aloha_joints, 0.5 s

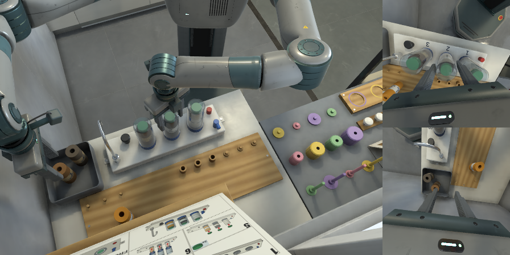R joints 108 44 -96 69 100 -100 93, 706 -403 242, 0 0 -100, 93 38 0, 55. L joints 100 2 -94 96 -80 86 -44, 511 -117 132, -1 0 -100, -68 73 1, 67. Torso joints 594. Base. Camera 933 -56 964, -43 1 -90, -1 100 1
[1.750, 0.034, -1.635, 1.669, -1.396, 1.499, -0.772, 0.52, 1.882, 0.764, -1.675, 1.198, 1.738, -1.750, 1.619, 0.43, 0.594, 0.000, 0.000, 0.000]

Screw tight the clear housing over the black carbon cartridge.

[1.814, 0.030, -1.713, 1.670, -1.338, 1.413, 0.509, 0.52, 1.882, 0.764, -1.675, 1.198, 1.737, -1.749, 1.619, 0.43, 0.594, 0.000, 0.000, 0.000]
